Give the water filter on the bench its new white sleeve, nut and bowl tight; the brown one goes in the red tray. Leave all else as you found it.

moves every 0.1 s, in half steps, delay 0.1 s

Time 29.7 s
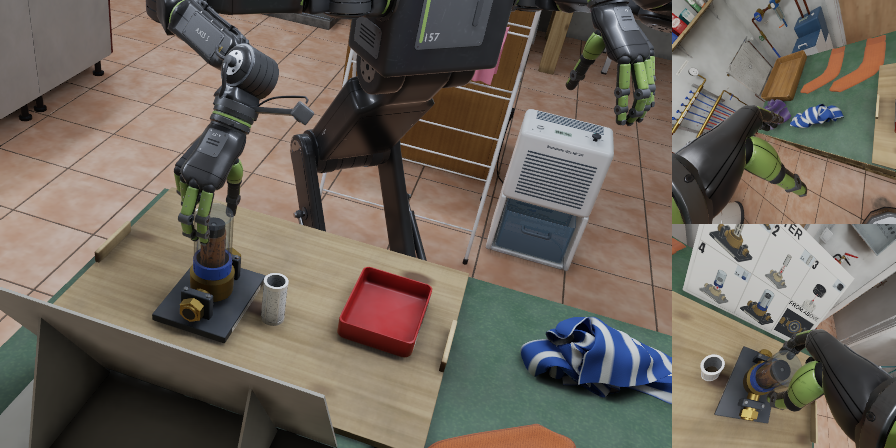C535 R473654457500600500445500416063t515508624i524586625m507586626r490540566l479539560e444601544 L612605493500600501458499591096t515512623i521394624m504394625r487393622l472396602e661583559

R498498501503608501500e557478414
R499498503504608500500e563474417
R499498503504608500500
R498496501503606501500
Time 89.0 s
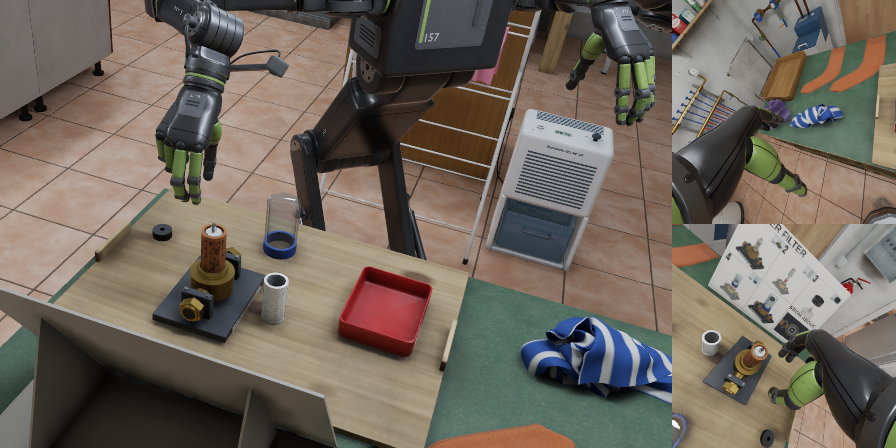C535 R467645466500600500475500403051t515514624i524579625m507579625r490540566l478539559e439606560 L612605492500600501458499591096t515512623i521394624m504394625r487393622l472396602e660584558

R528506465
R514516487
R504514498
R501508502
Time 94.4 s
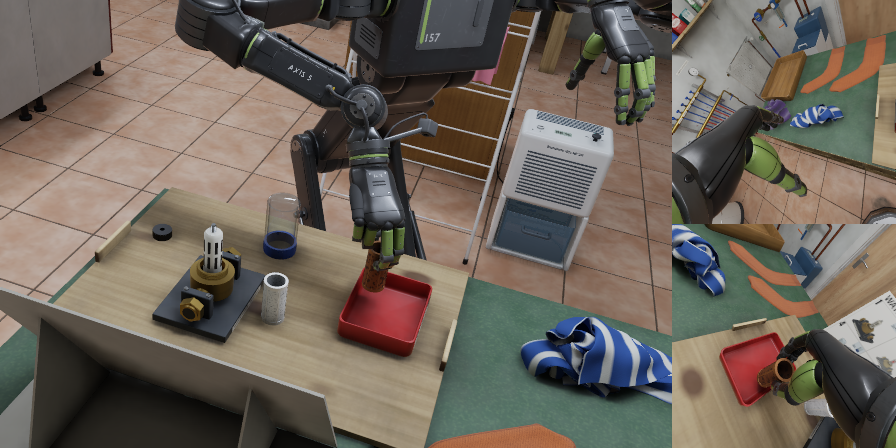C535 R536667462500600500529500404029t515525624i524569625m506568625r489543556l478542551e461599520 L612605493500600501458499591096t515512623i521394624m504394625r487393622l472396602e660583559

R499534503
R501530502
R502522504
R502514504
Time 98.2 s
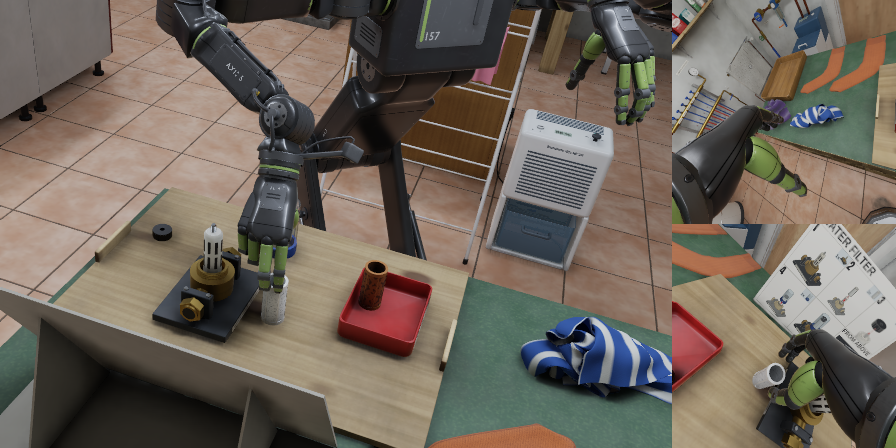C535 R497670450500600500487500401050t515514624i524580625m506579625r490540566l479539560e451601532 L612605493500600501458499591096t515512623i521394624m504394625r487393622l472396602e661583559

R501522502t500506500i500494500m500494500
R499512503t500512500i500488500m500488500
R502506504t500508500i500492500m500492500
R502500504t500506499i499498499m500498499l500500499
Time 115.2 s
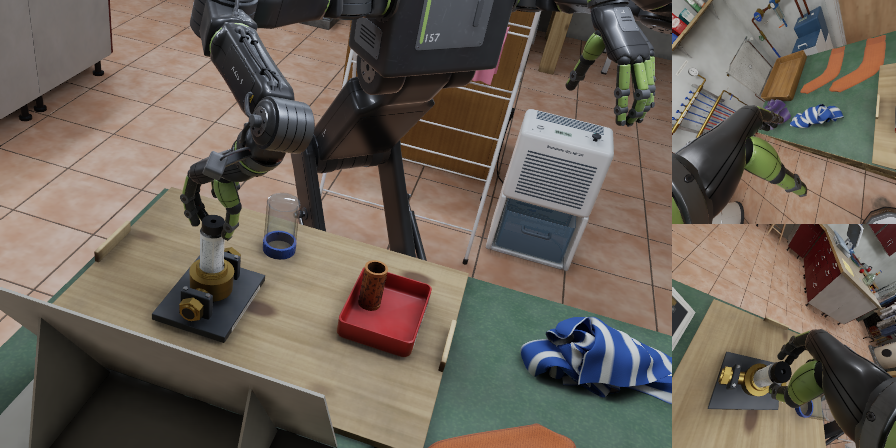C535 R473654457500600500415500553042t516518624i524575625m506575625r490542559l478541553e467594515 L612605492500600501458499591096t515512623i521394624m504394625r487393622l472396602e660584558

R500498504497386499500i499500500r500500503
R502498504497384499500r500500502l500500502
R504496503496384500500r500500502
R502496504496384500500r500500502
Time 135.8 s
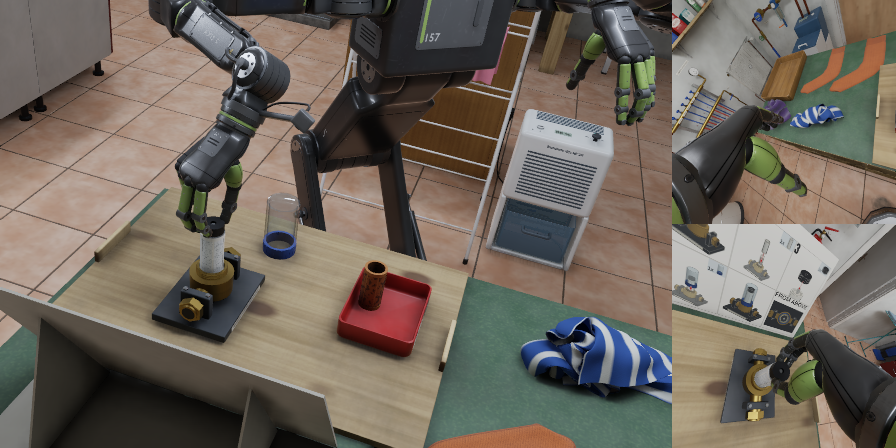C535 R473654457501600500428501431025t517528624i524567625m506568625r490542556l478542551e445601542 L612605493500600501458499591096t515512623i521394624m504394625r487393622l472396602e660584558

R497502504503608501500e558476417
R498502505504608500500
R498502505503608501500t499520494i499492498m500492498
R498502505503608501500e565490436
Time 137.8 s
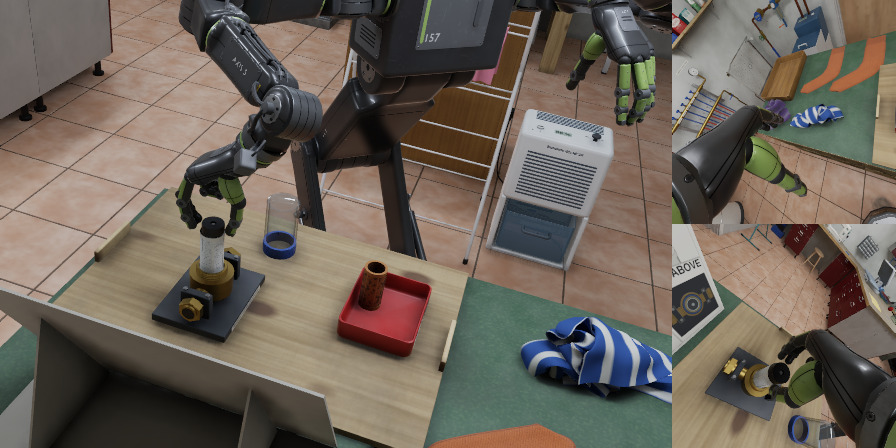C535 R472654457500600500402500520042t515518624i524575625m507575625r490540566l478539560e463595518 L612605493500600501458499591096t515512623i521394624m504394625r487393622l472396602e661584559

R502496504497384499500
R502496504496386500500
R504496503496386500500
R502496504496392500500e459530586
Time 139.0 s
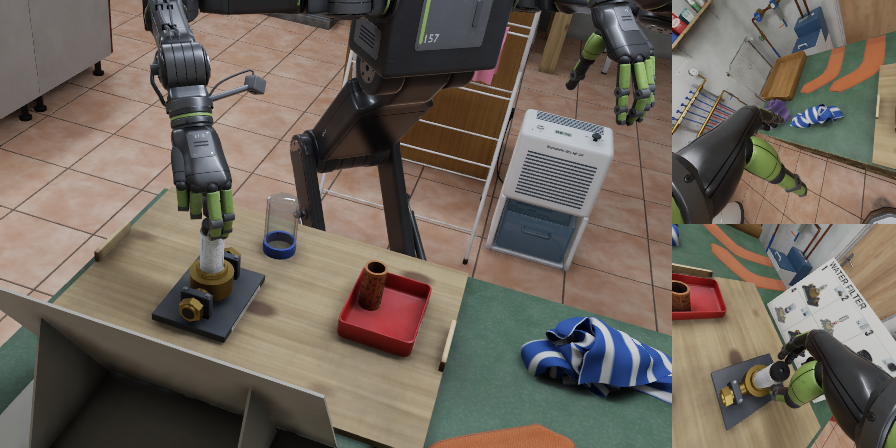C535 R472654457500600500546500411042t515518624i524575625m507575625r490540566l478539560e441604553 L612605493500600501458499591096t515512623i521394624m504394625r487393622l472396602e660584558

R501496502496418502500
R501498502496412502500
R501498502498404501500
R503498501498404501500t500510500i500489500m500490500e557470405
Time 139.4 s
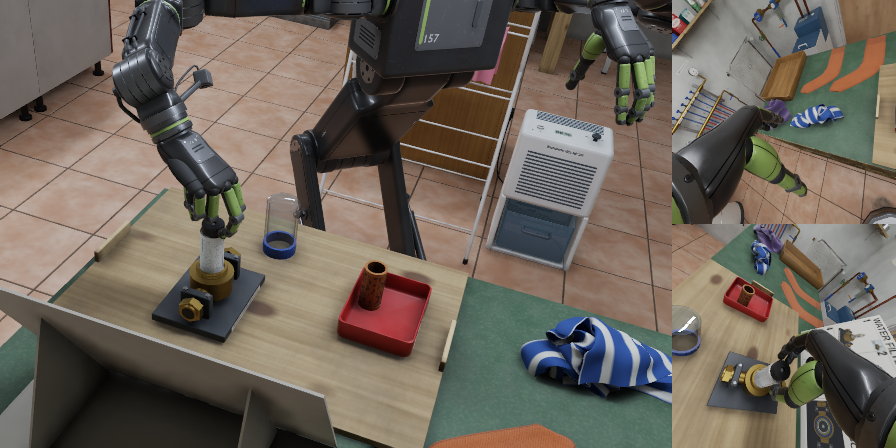C535 R472654458500600500591500458042t515518624i524575625m507575625r490540566l478539560e445602542 L612605493500600501458499591096t515512623i521394624m504394625r487393622l472396602e660584559

R504498503496416502500t500512500i500488500m500489500
R504496503497442504500t500511500i500494500m500490500
R498498505501472502500t500500499i499498499m500499499
R498498505500504500500t500510497i499495498m499497498r500500498l501500498
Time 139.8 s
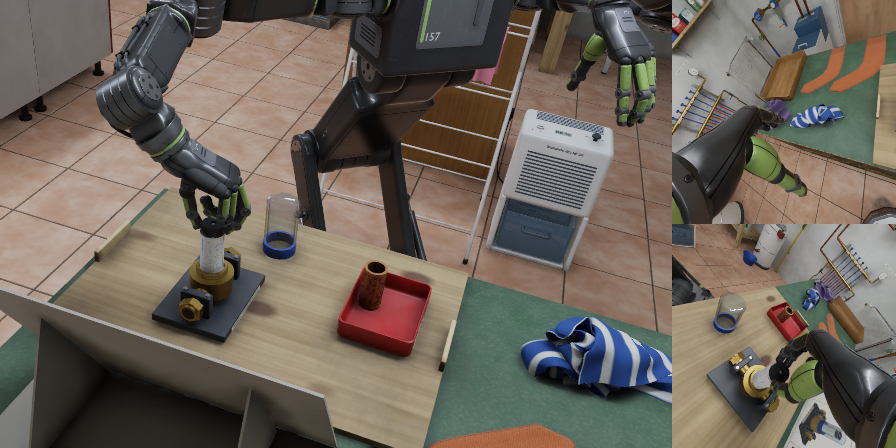C535 R473654457501600499599500511027t516525625i524567626m507568626r490540566l478539560e455597526 L612606492500600501458499591096t515512623i521394624m504394625r487393622l472396602e661583559

R498498505500532500500t501518494i499490497m499492496r500500497
R498498505503558501500t502520494i499489497m499490496r500500497l501500497
R498498505502586499500t503520494i498488497m500488496r500500497
R500496504502600499500i498487497r500500497l501500498e448528591
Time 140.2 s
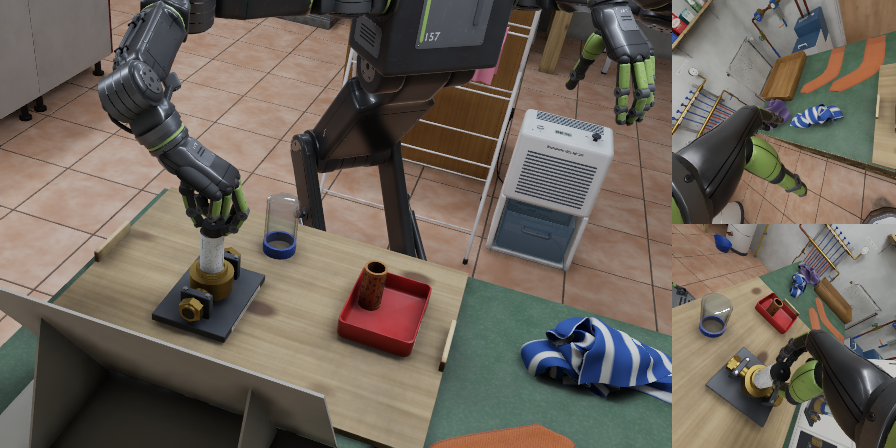C535 R473654457500600500598500480025t514528623i524567625m506569625r490540563l479539557e451598531 L612605493500600501458499591096t515512623i521394624m504394625r487393622l472396602e661583559

R500496504501598497500r500500497l500500498
R500496504501592497500r500500497l500500498e473528566 Le496500497
R500496504501586497500
R500496504499582498500t504518495i497487496r500501497l500501498
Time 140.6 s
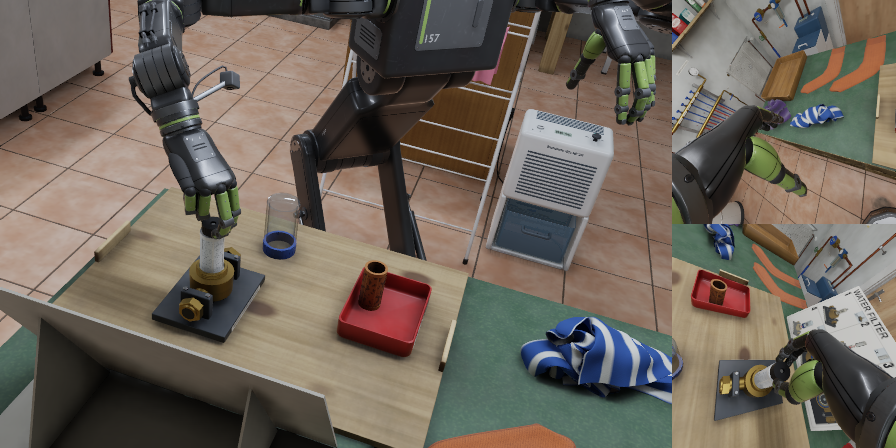C535 R472654457500600501561501421025t514528623i525567626m506569625r490540560l479539554e442604548 L612605493500600501458499591096t515512623i521394624m504394625r487393622l472396602e660584559

R500496504500580500500
R500496504502578499500e499504507
R500498504502580499500r499501499l500501498
R502498504502582499500
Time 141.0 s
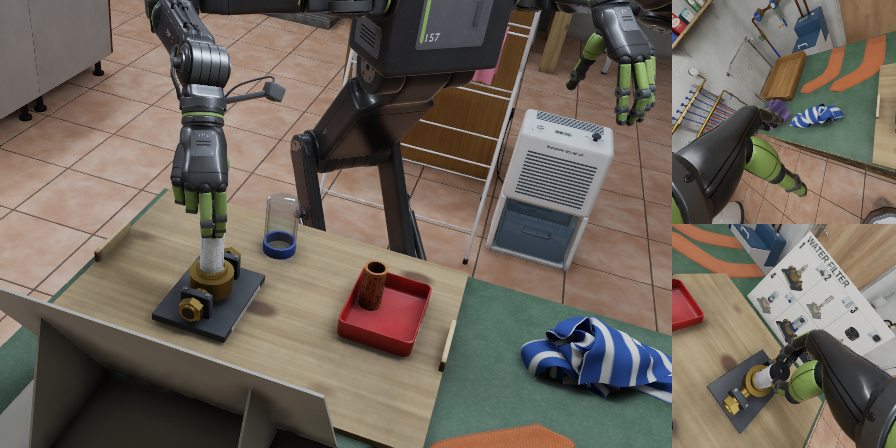C535 R472654457500600500504500400025t516528624i524568626m506568625r490541557l479540552e441605554 L612605492500600501458499591096t515512623i521394624m504394625r487393622l472396602e660584558

R503500505504588498500
R502502504504600500500t502519494r500501499l500501500
R500502504504608500500
R500502504504616500500
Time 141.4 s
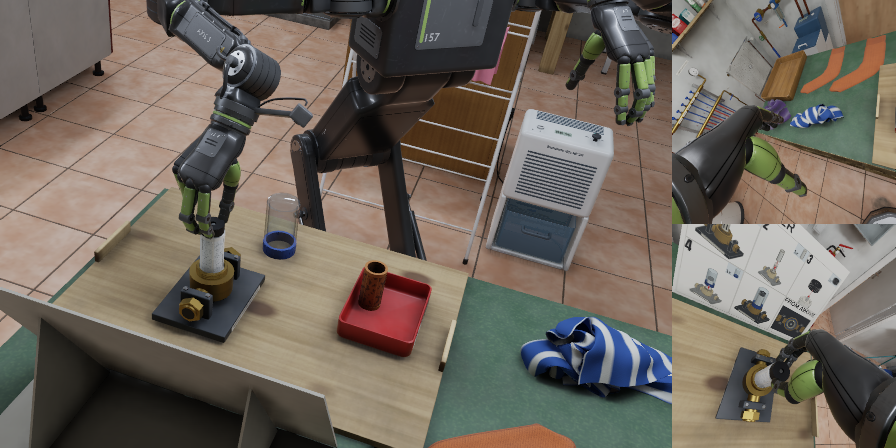C535 R472654457501600500439501421025t516528624i524567626m506568625r490542556l478542551e444602545 L612605493500600501458499591096t515512623i521394624m504394625r487393622l472396602e660584558

R500502504504620500500
R500502504503618501500e567478411
R500502504503620501500t500521493m500491497r500501500
R500502504504618500500
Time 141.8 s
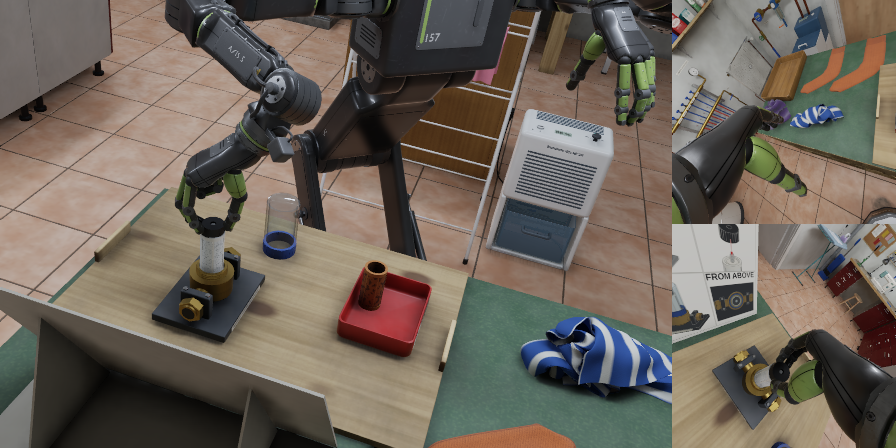C535 R473654457501600499400501497025t517526624i524566625m506566624r490542556l478542551e455597526 L612605492500600501458499591096t515512623i521394624m504394625r487393622l472396602e660584558

R500502504504610500500t500512497i499494499m500496499
R500500504503588501500t501502500i500501500m500499500r500499500e553496457
R500500504500560500500t501499500i500503500m500502500
R502500504498528501500t501497500i500505500m500504500
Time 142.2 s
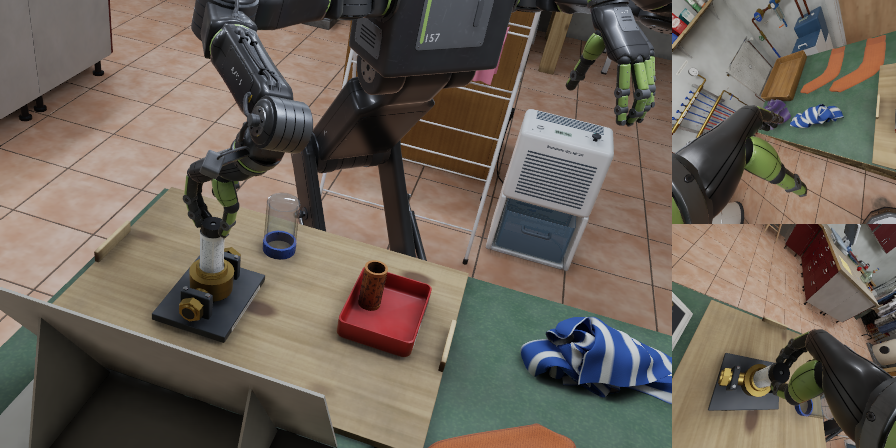C535 R473654457500600500424500565028t515524624i524566625m506567625r490543556l478542551e468595513 L612605492500600501458499591096t515512623i521394624m504394625r487393622l472396602e660584558

R502500504500494500500t501494500i500509500m500508500r500499502l500499501
R502498504500462500500t500494500i500507500r500497503l500498503
R502496504498432501500t499496500r500499506l501498506e468490526
R502496504497406499500t499499500r500500504l500500504
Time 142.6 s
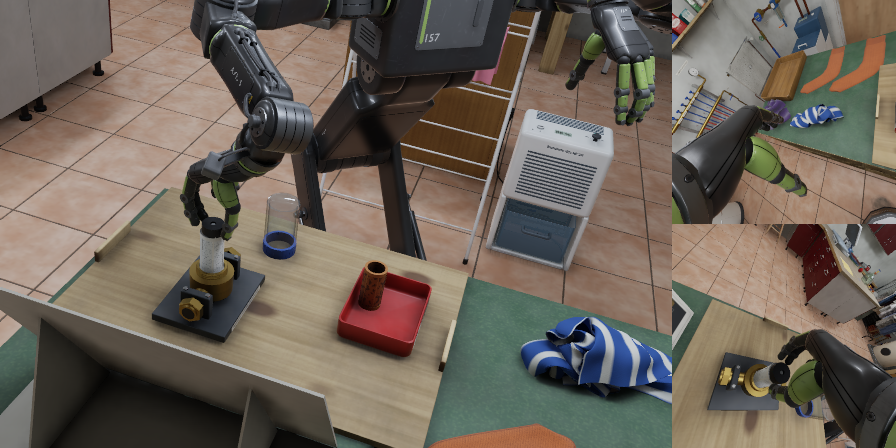C535 R473654457500600500416500554042t516518624i524575625m506575625r490540559l478540553e468595514 L612605492500600501458499591096t515512623i521394624m504394625r487393622l472396602e660584558

R502498504497390499500r500499503l500500503
R500498504498386501500r500500502l500500502
R502496504496386500500r500500502
R504496503496386500500r500500502
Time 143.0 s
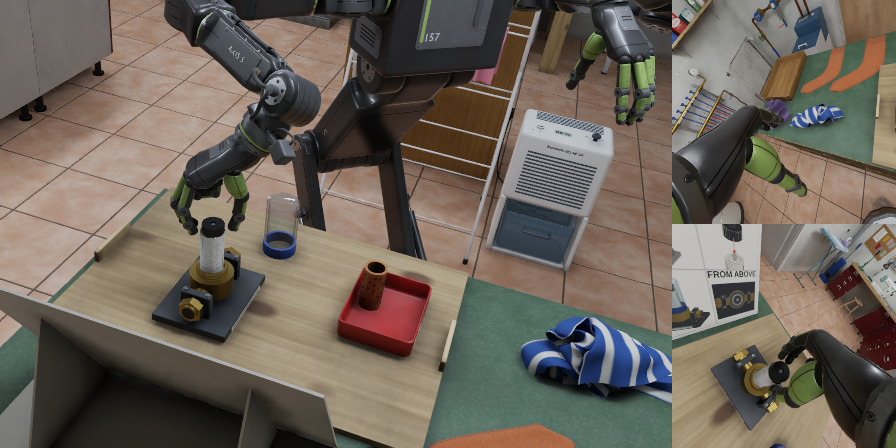C535 R472654457500600500403500475043t515518624i524575625m506575625r490540563l478540558e455596526 L612605493500600501458499591096t515512623i521394624m504394625r487393622l472396602e661584558

R502496504496386500500r500500502l501500501
R502496504496388500500e458530588
R500494504496396500500l500499501
R499494503496408500500l500499501
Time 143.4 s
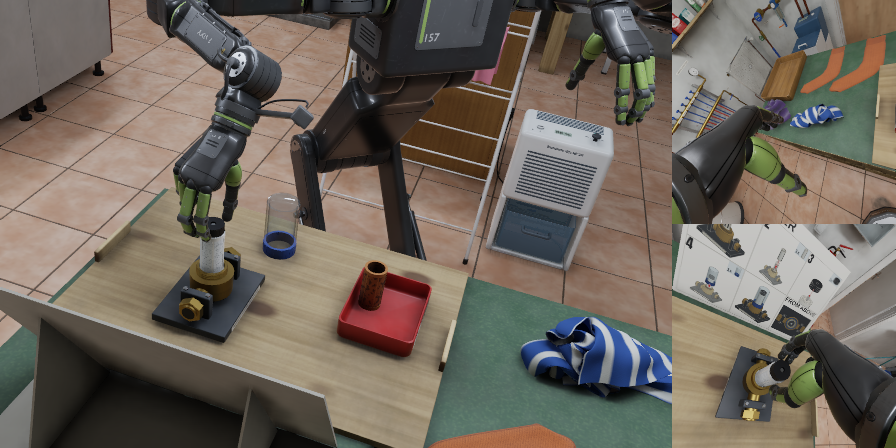C535 R472655457500600500456500410043t515518624i524575625m506575625r490540566l479540559e444602545 L612605493500600501458499591096t515512623i521394624m504394625r487393622l472396602e660584558

R498494501496416500500
R497494499497420499500
R496494502497422499500
R496494502497424499500
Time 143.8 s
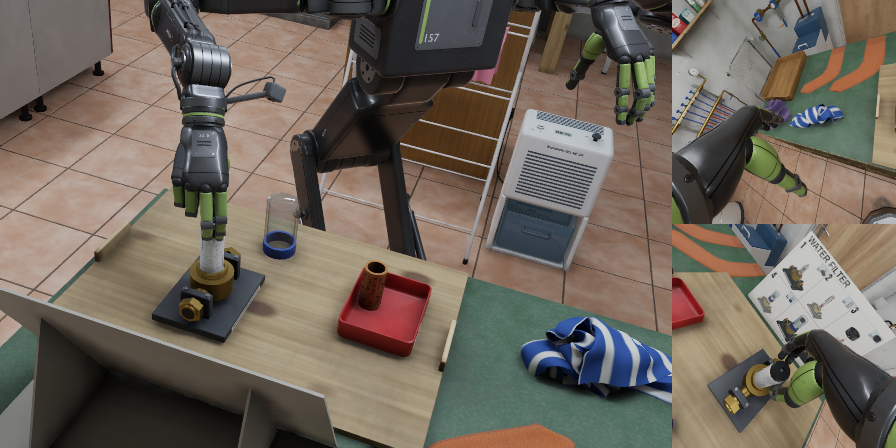C535 R472654457500600501520501402043t515518624i524575625m506575625r490540566l479539560e441604553 L612605493500600501458499591096t515512623i521394624m504394625r487393622l472396602e660584558

R498496501496422500500
R501498502496420502500
R501498502498420501500
R501498502498412501500
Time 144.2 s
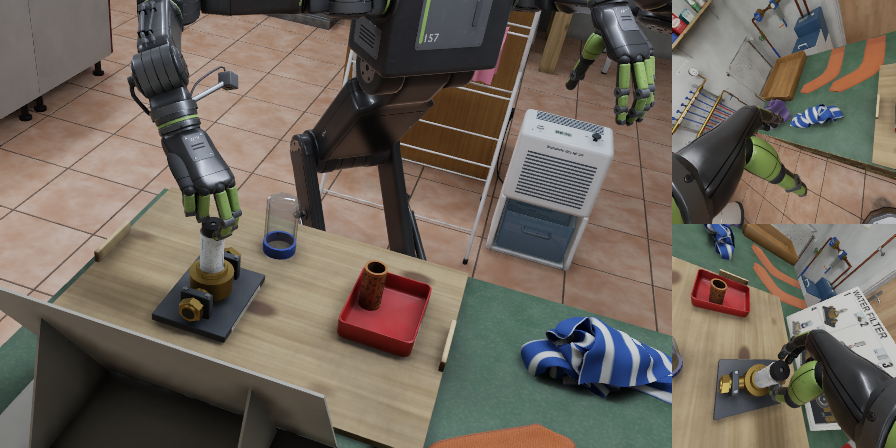C535 R472654458500600500573500431043t515518624i524575625m506575625r490540566l479539560e442603549 L612605493500600501458499591096t515512623i521394624m504394625r487393622l472396602e660584558

R501496502496402502500t500501500i500499500
R503496501496406502500t500512500i500489500m500489500e556474407
R504498503499420503500i500489500
R504498503499448503500t500512500i500488500m500489500
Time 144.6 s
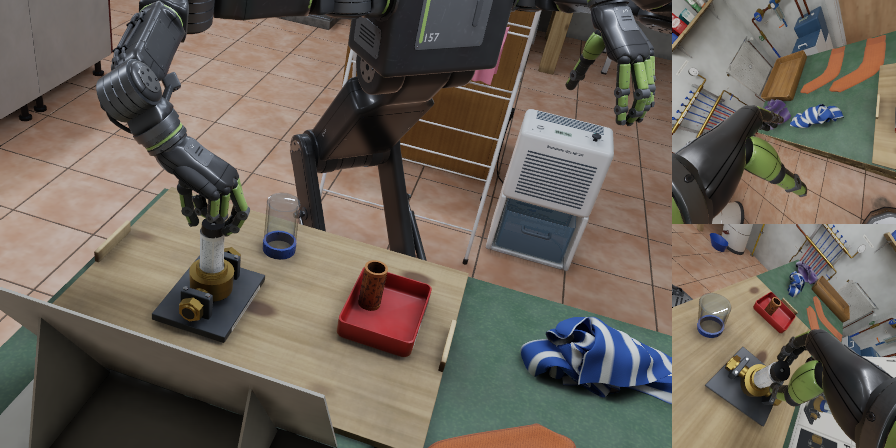C535 R472654457501600500600499494031t515524625i524570626m506570625r490540566l479539560e451598532 L612605492500600501458499591096t515512623i521394624m504394625r487393622l472396602e661584558

Rt500501499i500499499m500500499
R496498506500496500500t500511496i499497498m500498498r500501498l500500498
R496500506t501520493i498493497m499494496r500500497l501500497
Rt502520493i498490497m499490496r500500497
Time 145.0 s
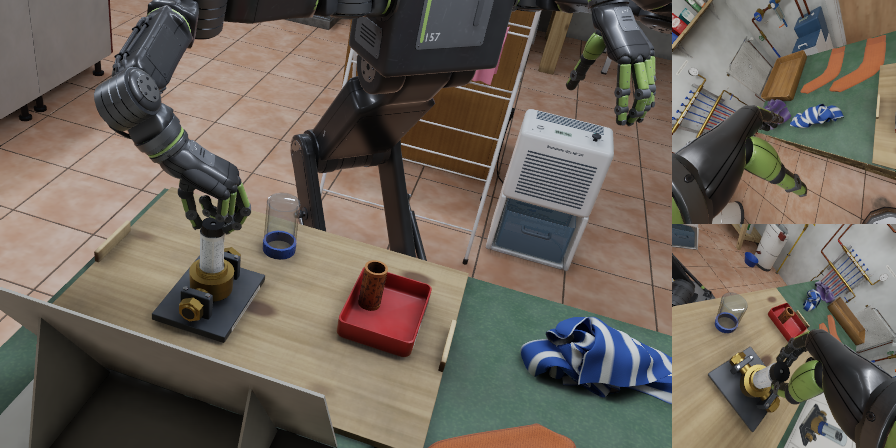C535 R473654457501600500599499510027t515527624i524568625m506569625r490540565l478539559e456597525 L612605493500600501458499591096t515512623i521394624m504394625r487393622l472396602e661584559

R500496504501514502500t504531488i498483495m499483494r500500497l501501497
R500496504501534502500t503527489i498484495m500485494r500500497
R500496504500560500500t504528489i498483495m500484494r500500497l500500498
R498496505502584499500t504533486i498482494m500482493r500500497l500500498
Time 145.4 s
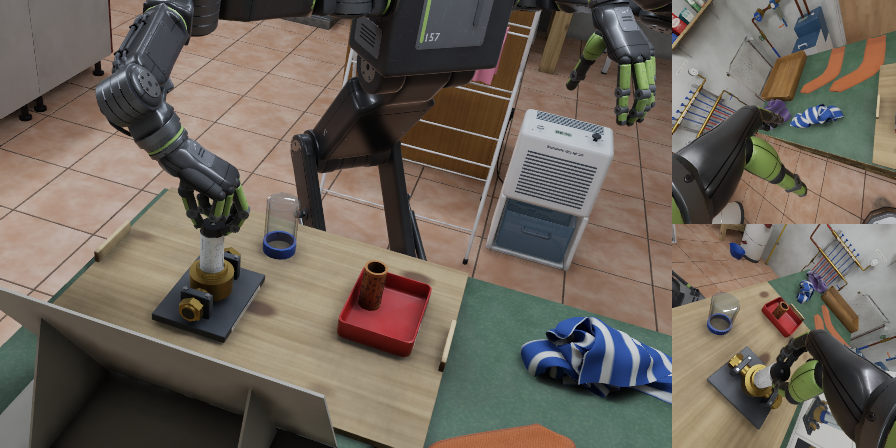C535 R473654457500600500600500492025t515529623i524568625m506569625r490540561l479540555e453598528 L612605492500600501458499591096t515512623i521394624m504394625r487393622l472396602e661584559

R498496505501592497500t505536483i497479493m500480492l500500498e455524583
R500496504501592497500t505538481i497478492m499479490r500501498l500501498
R500496504499590498500l500501498e475526565
R499496503500584500500r499501498
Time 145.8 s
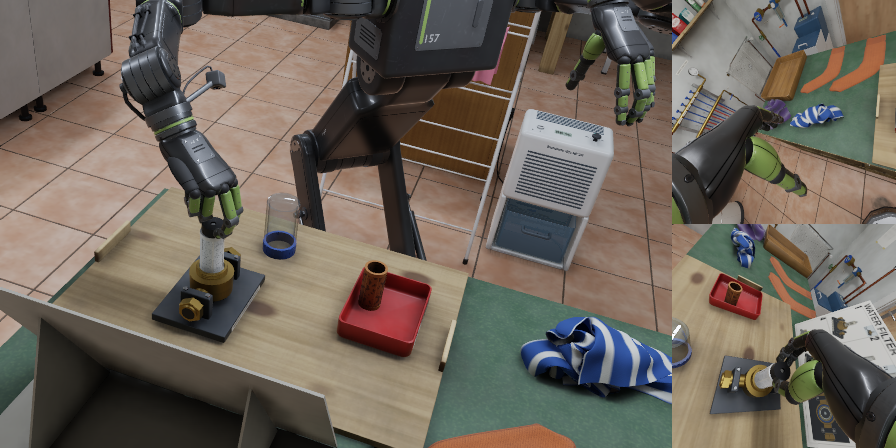C535 R472655458500600501573500431024t515530623i525568625m506569625r490541558l479540553e443602545 L612605493500600501458499591096t515512623i521394624m504394625r487393622l472396602e660584559

R501494502502580499500t506537482m500479491l500501499
R501496502502580499500e495506522
R499496503500578500500r500502499
R500498504502580499500
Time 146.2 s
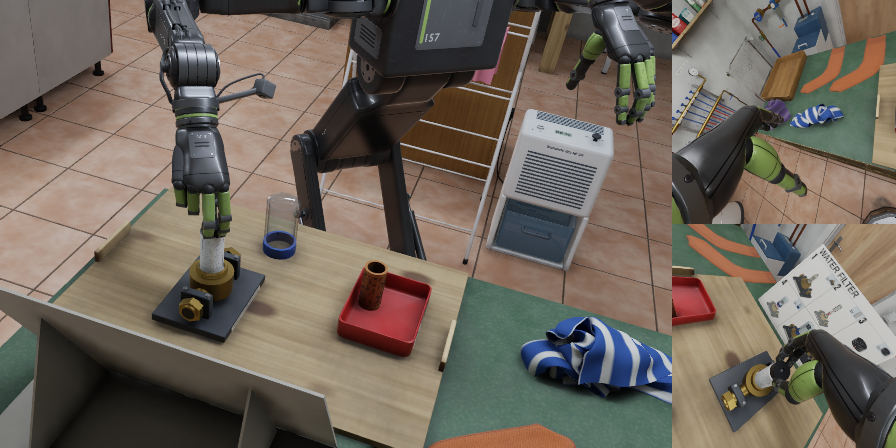C535 R472654457500600500518500402023t515530623i525568625m504568624r490541556l478541551e441605553 L612605493500600501458499591096t515512623i521394624m504394625r487393622l472396602e660584558

R502498504502584499500
R499500503503586501500
R499500503502572499500
R499500503502558499500t503538481m501481492
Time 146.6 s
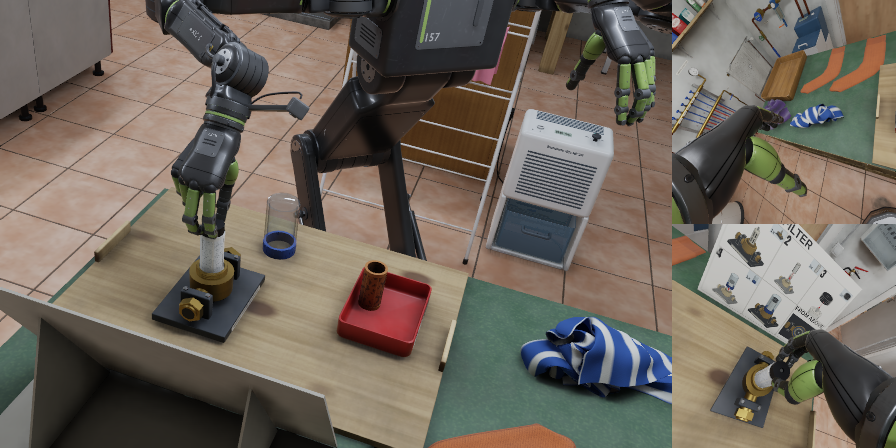C535 R472654457500600499458499409023t516529623i525567625m504567624r490543556l478542551e442603549 L612605493500600501458499591096t515512623i521394624m504394625r487393622l472396602e660584558

R499500503504552498500
R499500503504550498500
R497500504504550500500
R497502504504552500500
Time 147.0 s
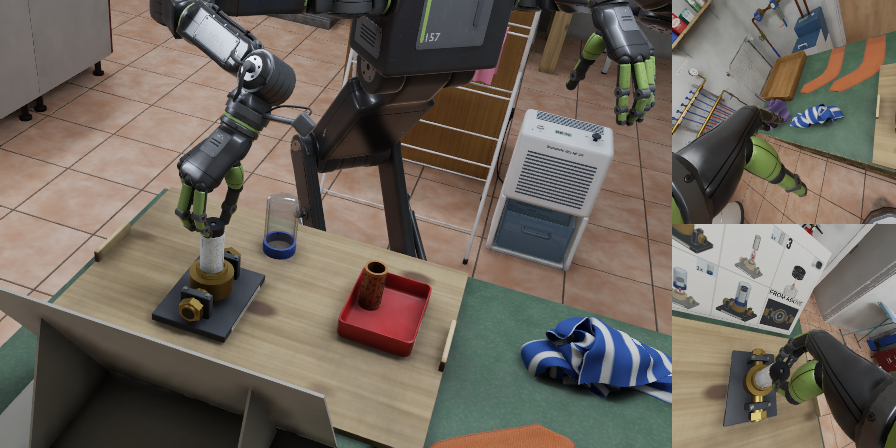C535 R473654457500600499426499432023t515529623i525566625m505567624r490543556l478542551e446600540 L612605493500600501458499591096t515512623i521394624m504394625r487393622l472396602e660584558

R497502504504552498500
R498502505504552498500
R496502506504550498500
R496502506502550499500t508539481m500482492
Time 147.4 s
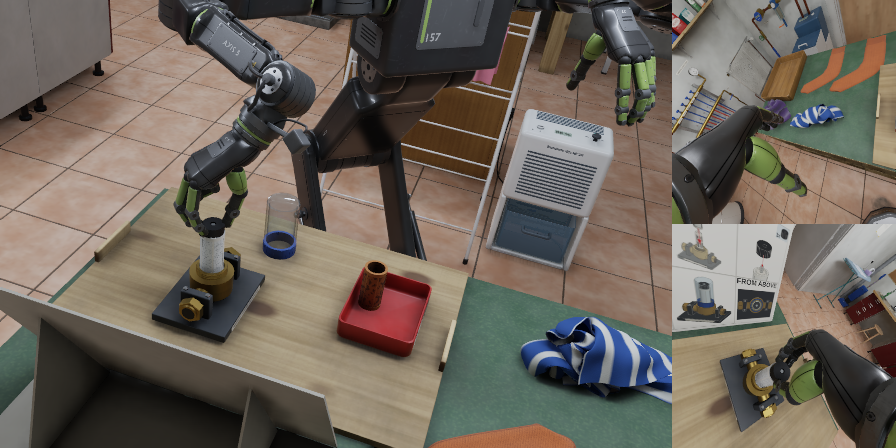C535 R473654456500600499406500465023t512528623i525565625m506567624r490543556l478542551e451598531 L612605492500600501458499591096t515512623i521394624m504394625r487393622l472396602e660584558

R497502508502552499500e533488462
R497502508504548498500
R497500508504536498500t511540481
R497500508504524498500
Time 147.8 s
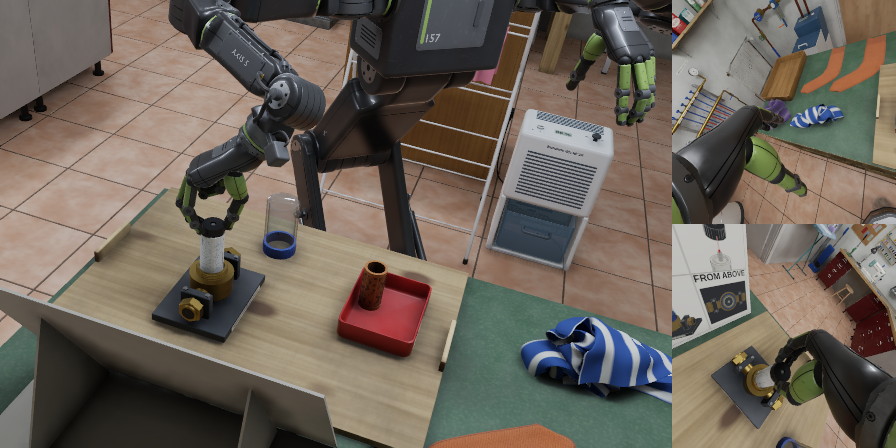C535 R473654456500600499400500500023t510528623i526564624m507568624r490543556l478542551e457596524 L612605492500600501458499591096t515512623i521394624m504394625r487393622l472396602e660584558

R497500508502520499500
R498500510502518499500t514540480i495482493
R498500510502518499500
R498500510503520496500
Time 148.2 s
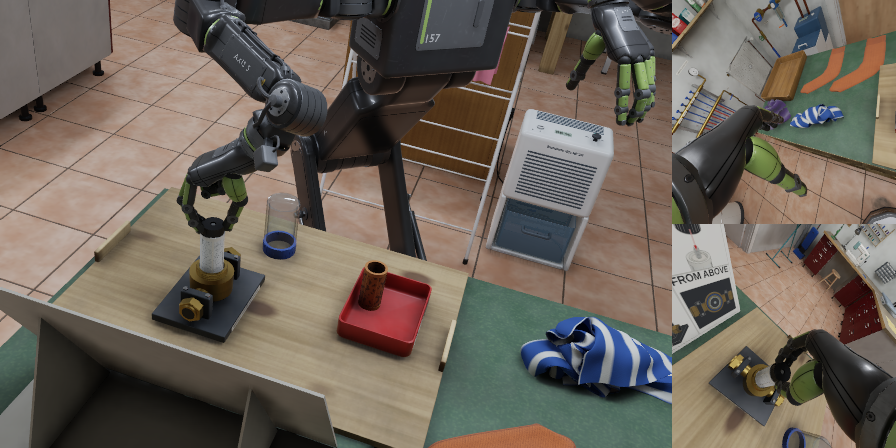C535 R473654456499600499401499513023t510528623i525564624m507568624r490543556l478542551e460596521 L612605492500600501458499591096t515512623i521394624m504394625r487393622l472396602e660584558

R498500510503520496500t515540480
R500496504498494501500
Rt516541480
R500496504500496500500
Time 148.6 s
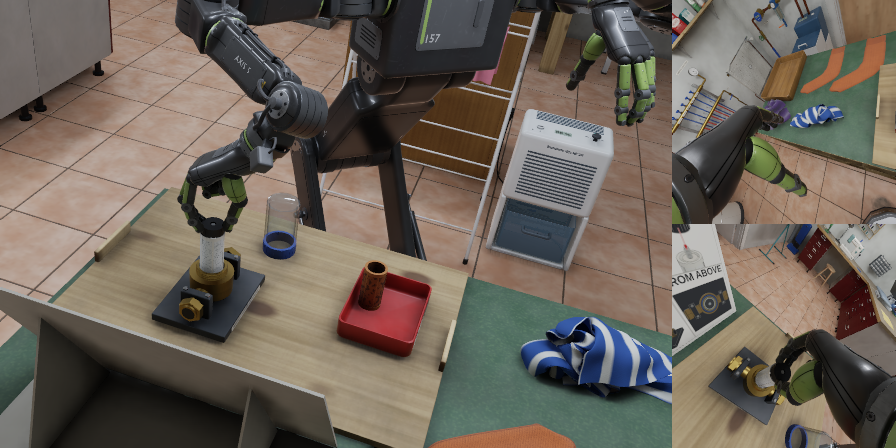C535 R473654456499600498401499516023t511528623i524564624m506567624r490543556l478542551e461596520 L612605492500600501458499591096t515512623i521394624m504394625r487393622l472396602e660584558

hold
Rt515541479i496481492m499481492
R501498502500500500500
hold
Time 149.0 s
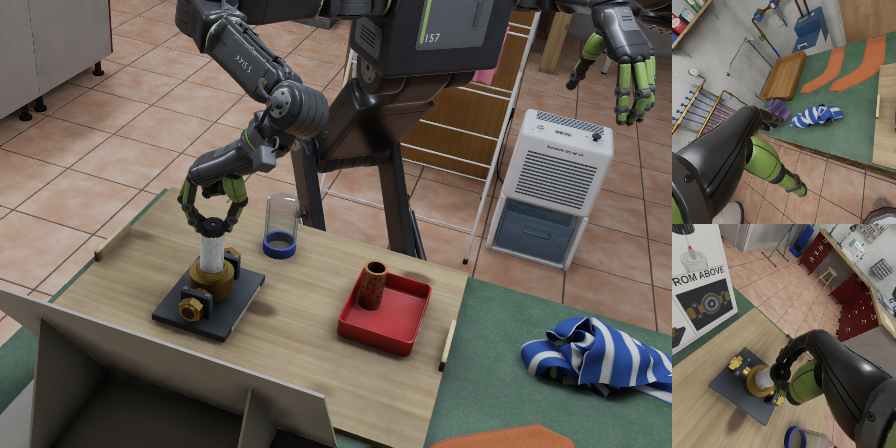C535 R473654456498600498401498515023t511528623i524565624m506567624r490543556l478542551e461596520 L612605492500600501458499591096t515512623i521394624m504394625r487393622l472396602e660584558

Rt516541479
hold
R501498502500500500500
hold
Rt517541478
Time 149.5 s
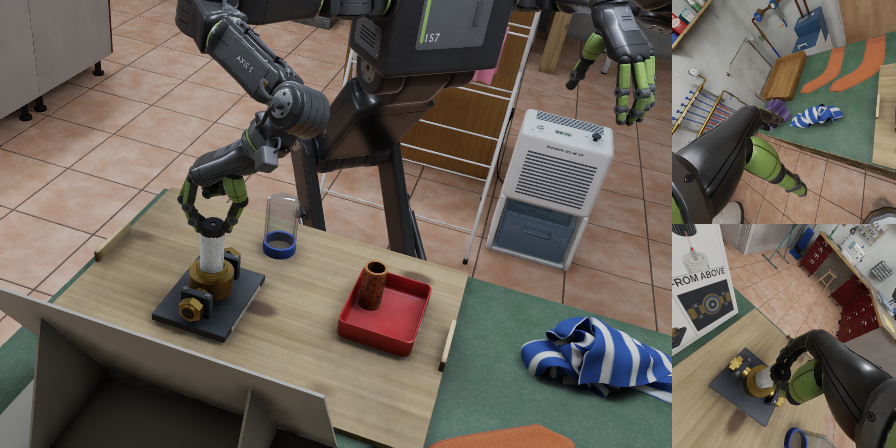C535 R473654456497600498401498514023t512528623i524565624m506567624r490543556l478542551e461596520 L612605493500600501458499591096t515512623i521394624m504394625r487393622l472396602e660584558

hold
Rt512532487i497485495m499485494
R499496503502502495500t503512497i499495498m500495498
R499496503504502494500t498499500i500501500m500501500
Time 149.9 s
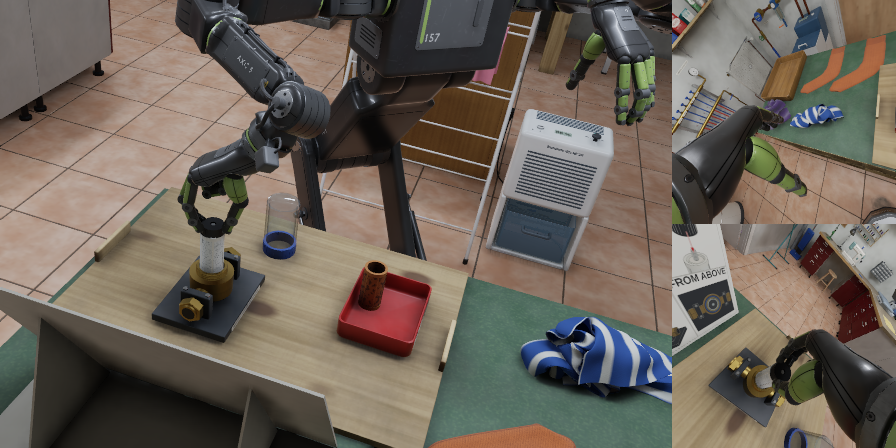C535 R473654456498600498401498514024t514528624i524565625m505568624r490543556l478542551e461596520 L612605493500600501458499591096t515512623i521394624m504394625r487393622l472396602e660584558

R500496504505500496500t499497500i500503500m501503500
Rt500496499i500505500m500505500
R502492504499500498500t501483500i500518501m500518501r500498504l500499501
R502486504t502479500i500521501m500518501r500499504l501498505
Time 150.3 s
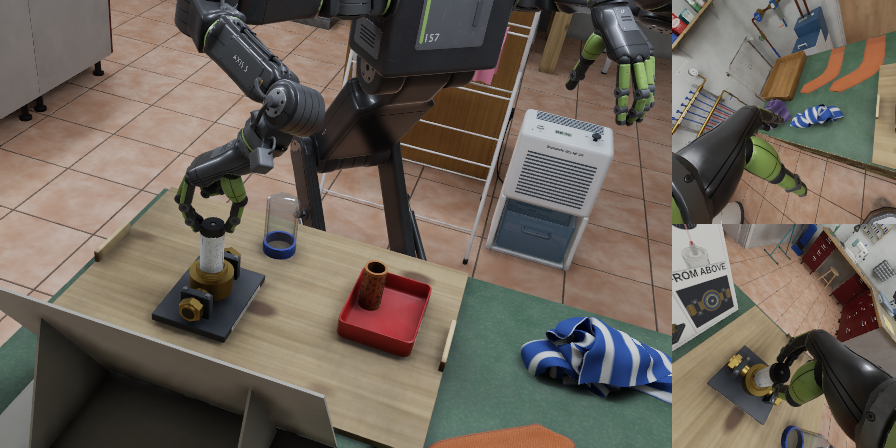C535 R473654456500600501401500514034t513523623i524570625m506573624r490543556l478541551e461596520 L612605492500600501458499591096t515512623i521394624m504394625r487393622l472396602e660584558

R504472503500494500500t502485500i500514500m500511500r500498507l500499504
R506460508500484500500t501495500l500499503
R518460529498454501500r500501503l500500502
R531470552497422499500r500500502
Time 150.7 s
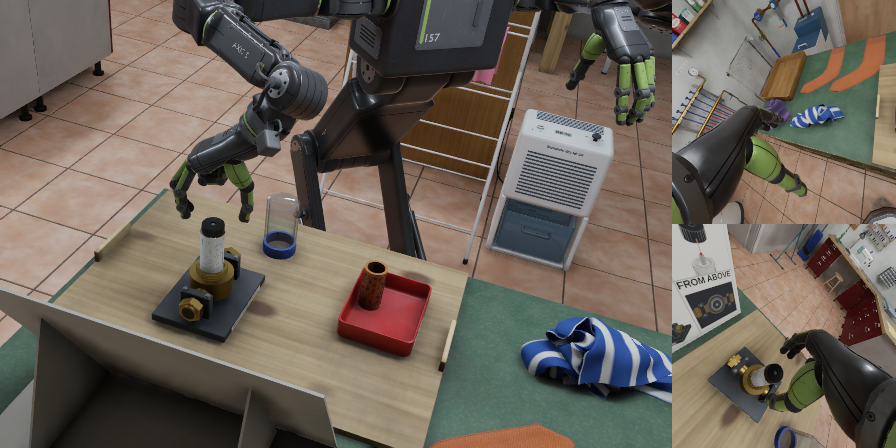C535 R474647457501600501400501504067t515505624i524587625m506587625r490540563l478540556e459595522 L612605492500600501458499591096t515512623i521394624m504394625r487393622l472396602e660584558

R540486567497404499500r500500502l501500502
R543502573497400499500
R546510574497398499500l500500502
R547514571497398499500e459536605
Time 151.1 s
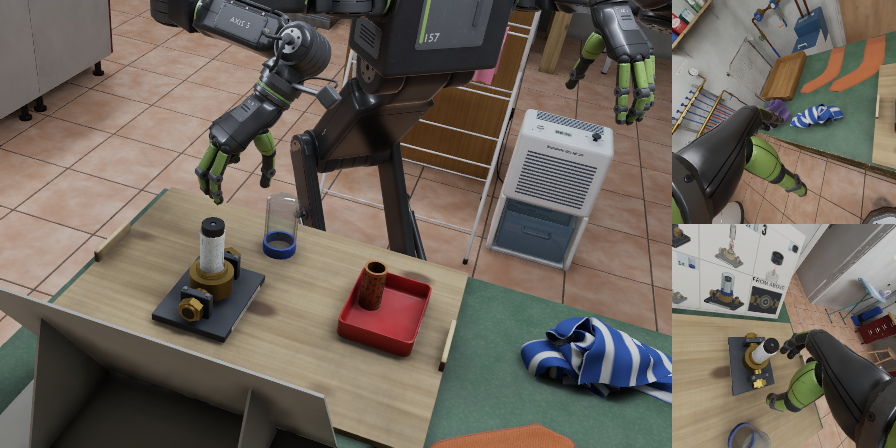C535 R482646471501600500422501437067t514506624i524588625m506587625r490541565l479539558e446600539 L612605493500600501458499591096t515512623i521394624m504394625r487393622l472396602e660584558

R547514573497398499500r500499501e468544610
R547514571497400499500
R543520568496406497500
R537528560498420496500
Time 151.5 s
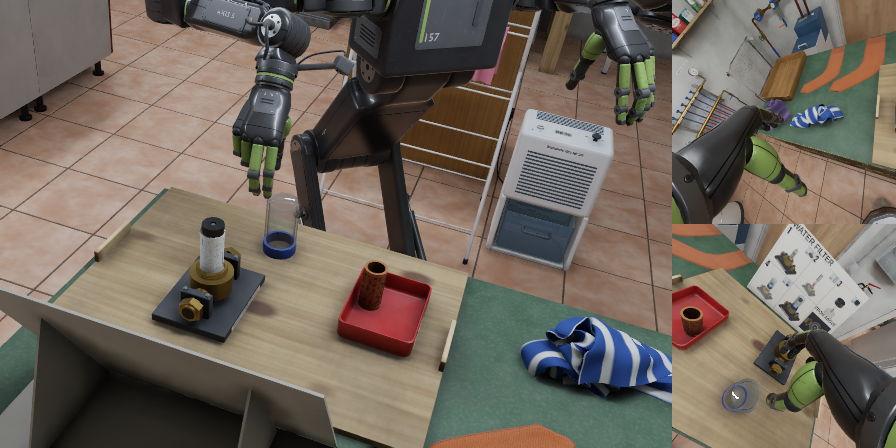C535 R491650487499600500488500401067t514506624i524588625m506587625r490540566l478540559e439608563 L612605493500600501458499591096t515512623i521394624m504394625r487393622l472396602e660584558

R526530541499450498500e496510553
R515530522499480498500e500510524
R506522508
R502514504
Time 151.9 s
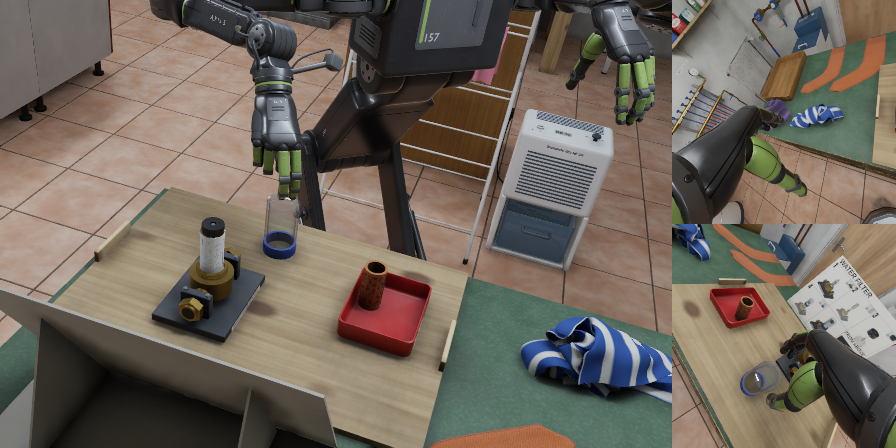C535 R496657494500600500520500402067t514506624i524588625m506587625r490540566l478540559e438610575 L612605493500600501458499591096t515512623i521394624m504394625r487393622l472396602e660584558

hold
hold
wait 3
R499498503
hold
